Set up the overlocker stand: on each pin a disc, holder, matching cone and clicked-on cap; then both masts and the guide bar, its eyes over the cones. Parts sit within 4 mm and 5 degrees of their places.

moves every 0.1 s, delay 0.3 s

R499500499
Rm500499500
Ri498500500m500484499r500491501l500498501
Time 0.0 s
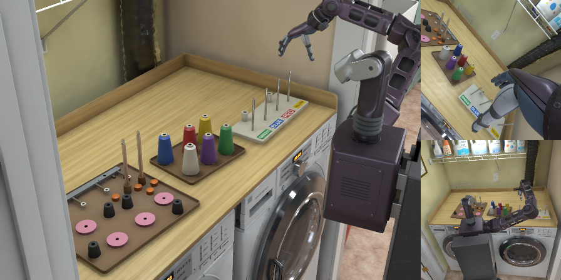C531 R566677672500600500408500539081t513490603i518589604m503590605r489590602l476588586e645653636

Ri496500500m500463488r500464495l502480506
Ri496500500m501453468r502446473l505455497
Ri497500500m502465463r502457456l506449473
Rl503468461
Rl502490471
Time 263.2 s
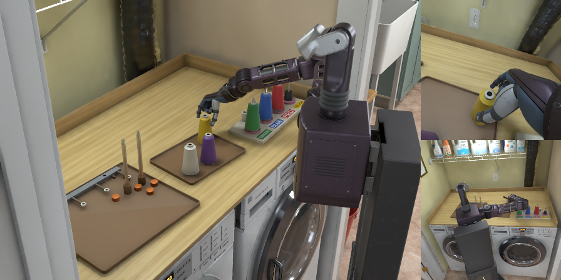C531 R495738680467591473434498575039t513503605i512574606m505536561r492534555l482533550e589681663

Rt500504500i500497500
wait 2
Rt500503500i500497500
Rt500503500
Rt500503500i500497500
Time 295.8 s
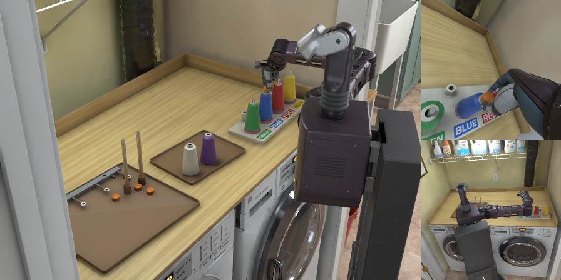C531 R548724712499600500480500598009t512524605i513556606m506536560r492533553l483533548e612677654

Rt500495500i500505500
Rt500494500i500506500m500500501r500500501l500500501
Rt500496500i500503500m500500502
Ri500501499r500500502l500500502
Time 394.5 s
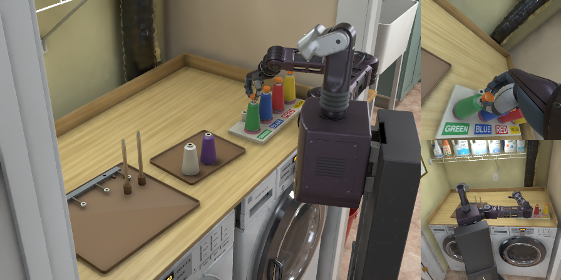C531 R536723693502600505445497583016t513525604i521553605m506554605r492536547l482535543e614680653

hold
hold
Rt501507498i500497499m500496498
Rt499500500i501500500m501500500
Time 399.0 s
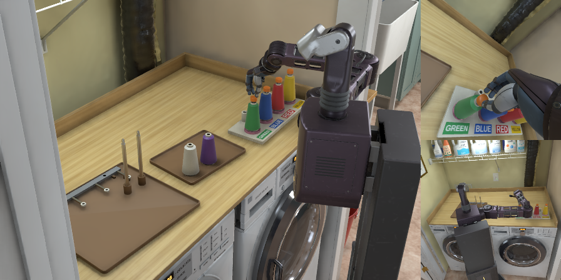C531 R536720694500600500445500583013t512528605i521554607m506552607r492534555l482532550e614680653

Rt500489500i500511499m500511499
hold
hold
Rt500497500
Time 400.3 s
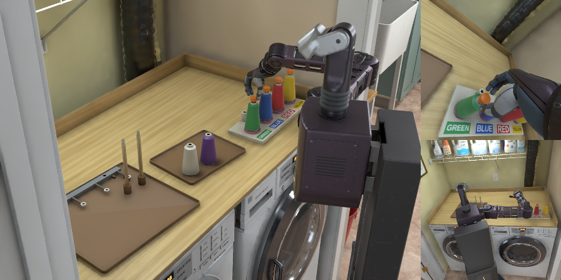C531 R536722694500600500445500583028t513519604i520560605m506560605r492534555l482532550e614681653

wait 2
Rt500505500i500495500m499495500
hold
Rt500505500i500495500
Rt500504500i500495500m500495500
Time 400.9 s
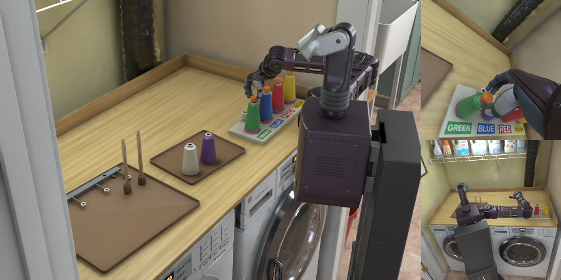C531 R536724694500600500445500583027t513520604i520559605m506559605r492534555l482532550e614681653

Rt500499500i500497500m501500500
Rt500503499i499499499m500499499r500500499
R499499498r500500498l500501499
R499496498
R499495498i500499500m500499500r500500498l501501498
Rt500502500
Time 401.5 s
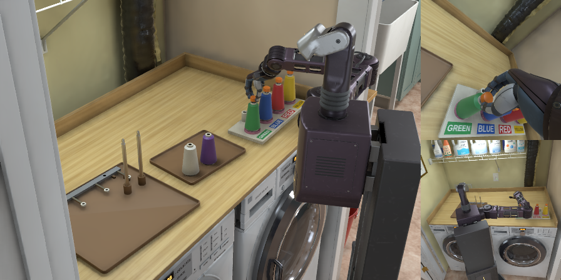C531 R536724694500600500445500583020t513523604i520555605m505555605r492534555l482532550e614681653

Ri500498500
R500499499
Rt500503499i500497499m500497499
hold
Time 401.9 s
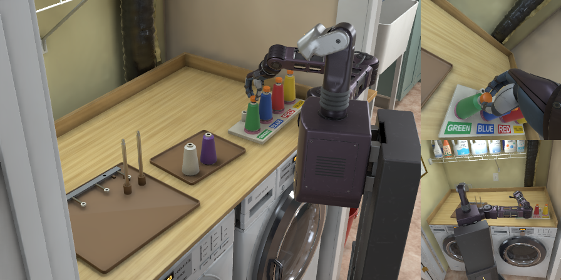C531 R536723693500600500445500583019t513523604i520555606m505555605r492534553l483533548e614681653

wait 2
Ri499498500
hold
Rt500502500m500499500
Rt500501500i500499500
Rt500499500i501501500m500501500
Rt500497500i501503500m500503500
Rt500495500i500504500m500505500
Rt500496500
Ri500503500r500500501l500500501
Ri500502500r500500502
R499498499
R499490499r500500502l500500501
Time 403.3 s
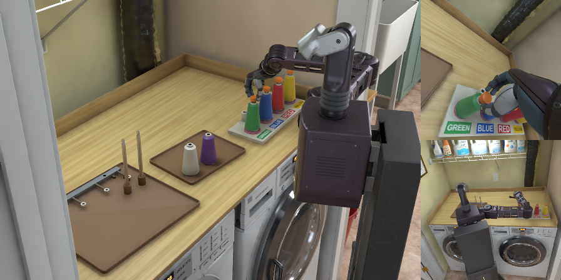C531 R536723693500600500445500583028t513519604i520559606m505560605r492534553l483533548e614681653

R498481498
R494478497500498500500
R488481494500496500500l500499501e493491505
R475490490500492500500
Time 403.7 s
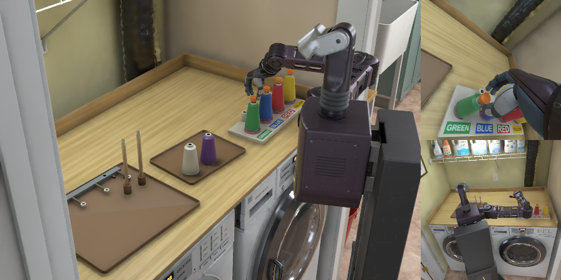C531 R536720693500600500445500583029t512519604i520561606m505560605r492534555l482533549e614680653

R461496485501488500500
R450500480501483501500
R444501477501481501500
R443500474500480501500
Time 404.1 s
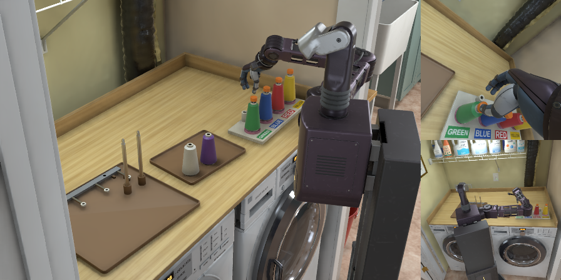C531 R529715690500600501437500578029t512519604i520561606m505560605r492534555l482532550e609678656

R444498471500481501500
R446496468500483501500
R447494466501485501500
R449492464501486501500
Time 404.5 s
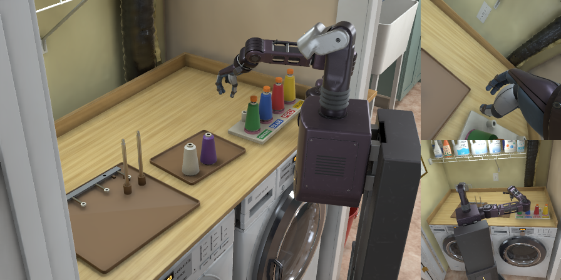C531 R508715682499600501420499560029t513519604i520561606m505561605r492534555l482532550e595677662

R451490461501486501500
R453489458500485502500
R456489456500484502500
R458489455500485501500
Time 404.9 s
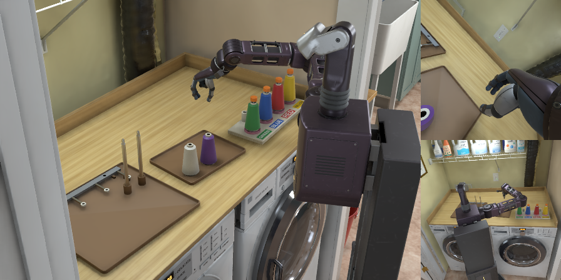C531 R489713668498600501410497544029t513519604i520561606m505561605r492534555l482532550e578677665

R459489453500486501500
R459490453500487501500
R460492452501488501500e457494489
R462494450501487501500e457493487
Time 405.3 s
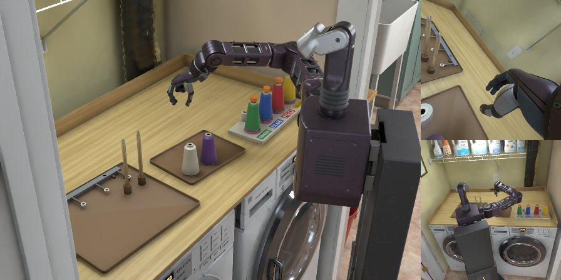C531 R472709652496600501403496525029t513519604i520561606m505561605r492534555l482532550e561676664

R463495450501486502500e459494485
R466496450500485502500
R468497453500486502500
R474498461500490501500
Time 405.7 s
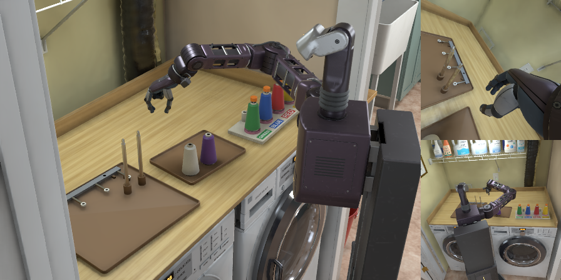C531 R457706634495600501400495508029t513519604i520561606m505561605r492534555l482532550e544674659

R481498471500494501500
R490499484500497500500
hold
hold
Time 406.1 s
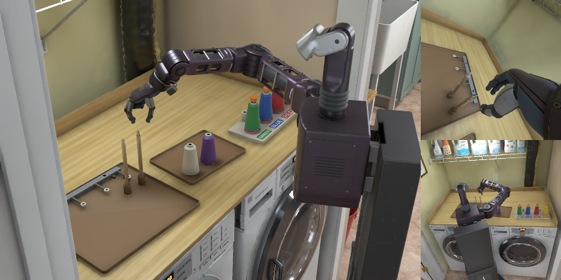C531 R447705619494600500400494494029t513519604i520561606m505561605r492534555l482532550e531674652

R502499499
hold
hold
hold
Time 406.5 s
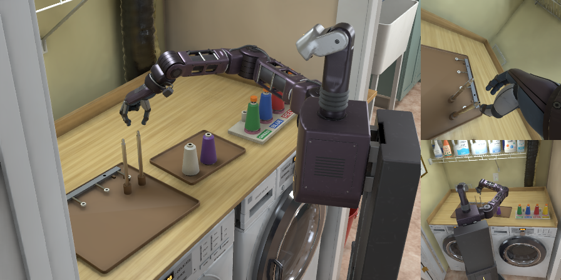C531 R446705618494600500400494493029t513519604i520561606m505561605r492534555l482532550e530674651

R502499499
R503499499
hold
hold
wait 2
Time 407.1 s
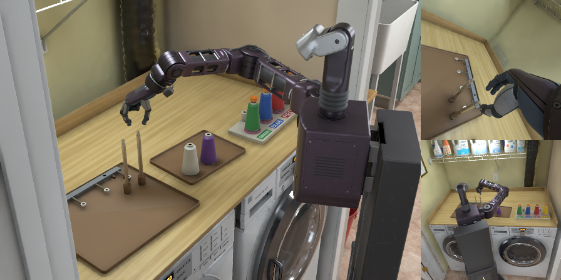C531 R446705618494600500400494493029t513519604i520561606m505561605r492534555l482532550e530674652

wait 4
R501509498i499499500m500499500
R501520497
R501528497
R501528498
R501524498
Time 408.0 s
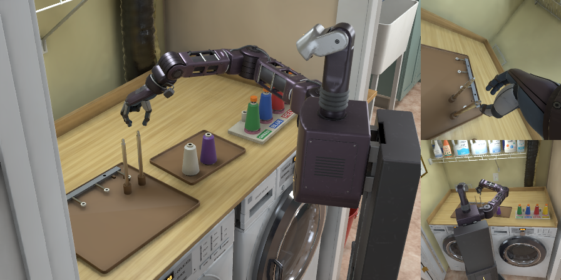C531 R446709617494600500400494493029t513519604i520560606m505560605r492534555l482532550e531675652

R501518498e503505502
R501509498
hold
hold
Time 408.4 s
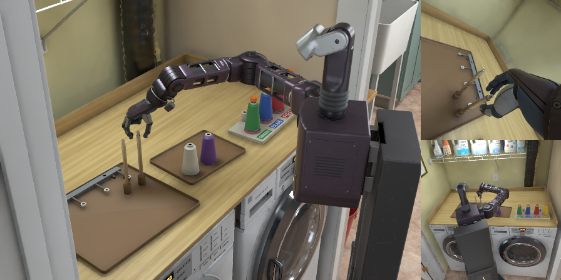C531 R446718617494600500400494493028t513519604i519560606m505560605r492534555l482532550e531679652

Rt500505500i500494500m500495500
hold
Ri500494500m500495500
Rt500504500i500494500m500495500
Rt500504500i500494500m500495500
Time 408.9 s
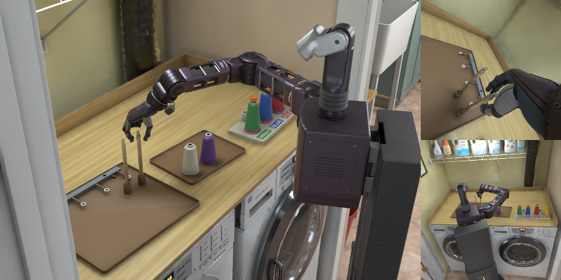C531 R446719617494600500400494493021t513522604i519556606m505556605r492534555l482532550e531679652

Rt500504500i500493500m500495500
Rt500504500i500493500m500494500
Rt500504500i500493499m500494500
Rt500503500i500495499m500494500
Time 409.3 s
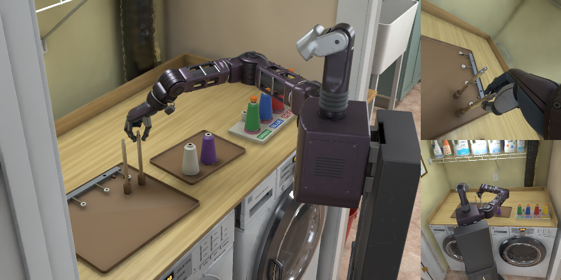C531 R446719617494600500400494493012t513526604i520549606m505551606r492534555l482532550e531679652

Rt500503499m500499499
R501500499t501508498i499496499m500498498r500500498l500501498
Rl501500498
R501499499t501509497i499495498m500496498r500500497l501500498
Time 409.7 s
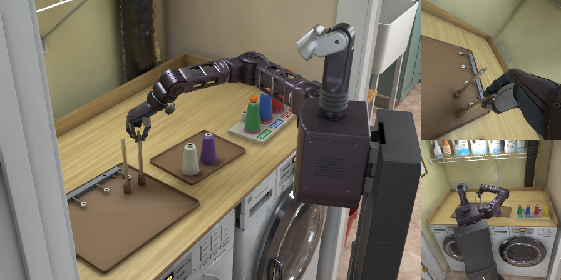C531 R446719617494600500400494493006t513527605i520544606m505546606r492534555l482532550e531679652

R501493498t501508498l500500498
R501485498
R501476498t501507498r500500498l500500498
R501472500
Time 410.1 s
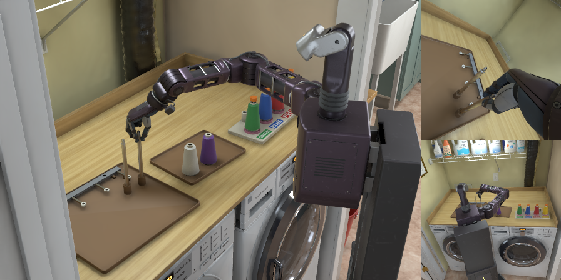C531 R446718617494600500400494493004t513528605i521543606m505547606r492534553l483533548e531679652

R505475504500502501500
R509481511500504501500
R519490523500507500500r499501499l500501499
R527495534500510500500
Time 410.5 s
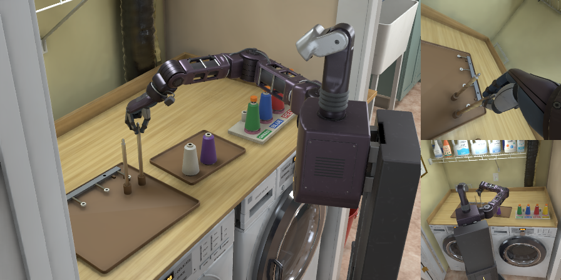C531 R447710618493600500400493494004t513528605i521543606m506547606r492534551l482533546e531676652

R534498543500514500500
R537499547500516500500
R538498549500518500500
R539498549500518499500
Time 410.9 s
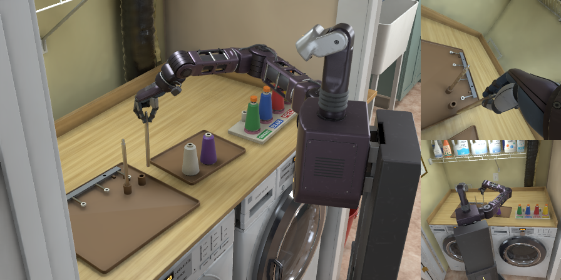C531 R455707629493600501400493506004t513528605i521543606m506547606r491534550l482534545e541675658

R538498549500517499500
R538498550500516499500
R538497549500514500500
R538496549501513500500
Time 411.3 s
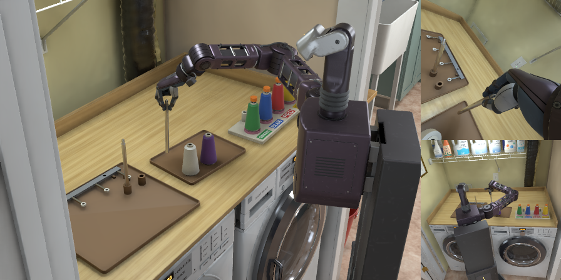C531 R467707646493600502404493526004t513528605i521543606m506547606r491534550l482534545e554676662

R538495549501514500500
R537495549500516500500
R537494550500518500500
R537494549500519500500
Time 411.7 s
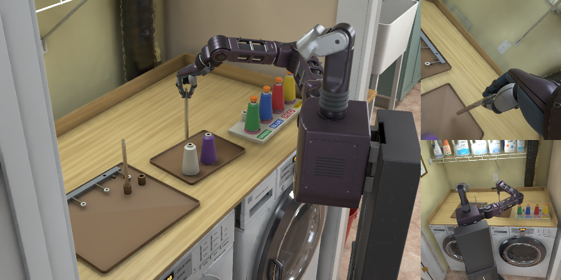C531 R482706665494600503410493543004t513528605i521543606m506547606r491534550l482534545e569677665

R537494550501520499500
R538494549500521499500
R538495547500520500500
R539495548501519500500e516503497
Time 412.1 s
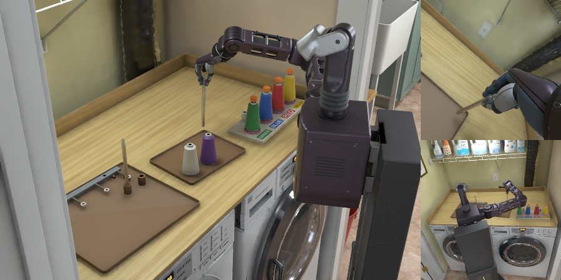C531 R497704687495600504424493565004t513528605i521543606m506547606r491534550l482534545e583677664

R540496547501517500500t502508498m499495498
R541496546501515500500
R542498545500514500500
R543499544501515500500
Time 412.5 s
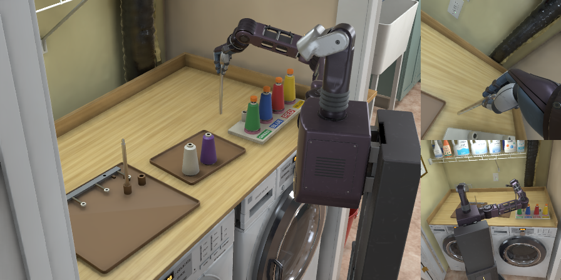C531 R510702703496600505440493580004t513528605i521543606m505547606r491534550l482534545e588677663

R544500543501516499500
R544500542501518499500
R545501542500519500500
R545502542500519500500
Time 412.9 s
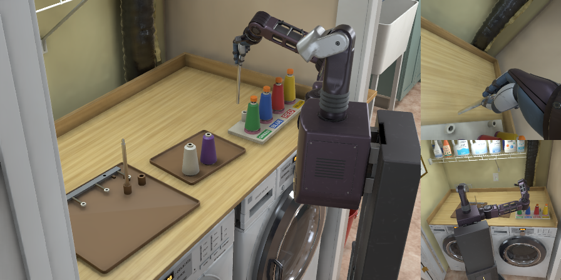C531 R528702723497600506459493591003t514528605i521543606m505546605r491534550l482534545e593677662

R545502540501517500500
R541502537501515499500
R533502529501511499500
R523501520501507500500
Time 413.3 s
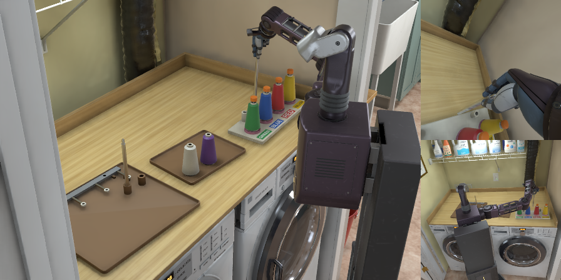C531 R543703737498600506479494598003t514528605i521543606m505546605r491534550l482534545e593677662

R511500510501504500500t499508498
hold
hold
hold
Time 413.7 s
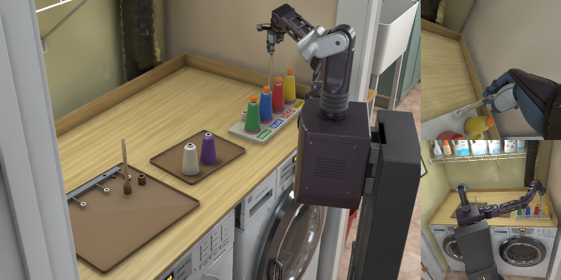C531 R555704748499600506493494600003t514528605i521543606m505546605r491534550l482534545e588676663

hold
hold
hold
R498499498
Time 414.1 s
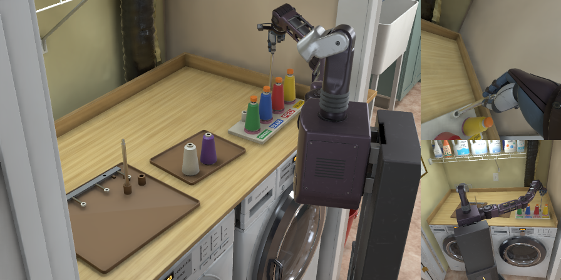C531 R555703749499600507493493600003t513529605i521543606m505546606r491534550l482534545e588676663

hold
hold
hold
hold
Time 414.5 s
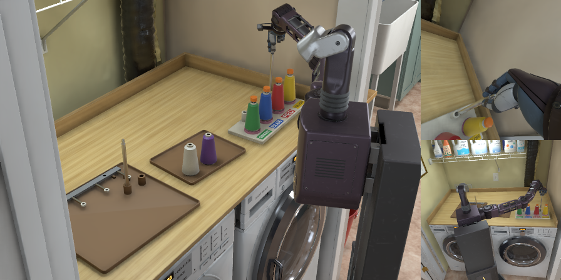C531 R555703749499600507493493600003t513529605i521543606m505546606r491534550l482534545e588676663

hold
hold
hold
hold
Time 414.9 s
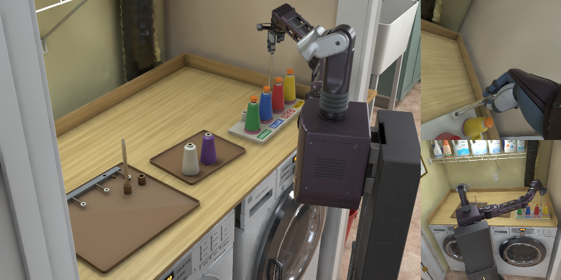C531 R555703749499600507493493600003t513529605i521543606m505546606r491534550l482534545e588676663

R499501497
R499503495
R499505495
R499505497
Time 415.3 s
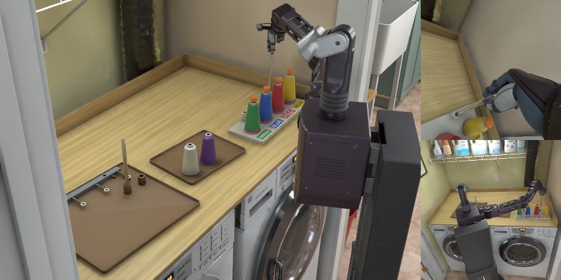C531 R555704748499600507493493600003t513529605i521543606m505546606r491534550l482534545e588676663

R500503498
hold
hold
hold
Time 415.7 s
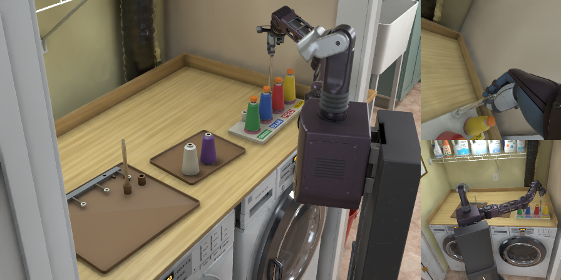C531 R555706748499600507493493600003t513529605i521543606m505546606r491534550l482534545e589677663

hold
hold
hold
hold
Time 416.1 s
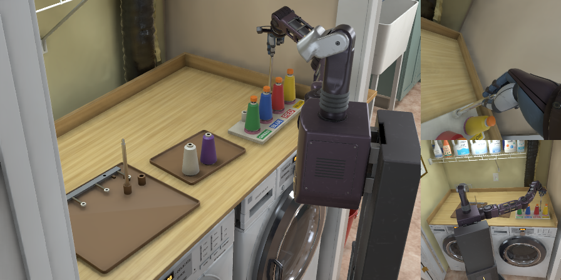C531 R555706748499600507493493600003t513529605i521543606m505546606r491534550l482534545e589677663

R499500499
R499501499
R499503499
R499506499
R499509499499500499500
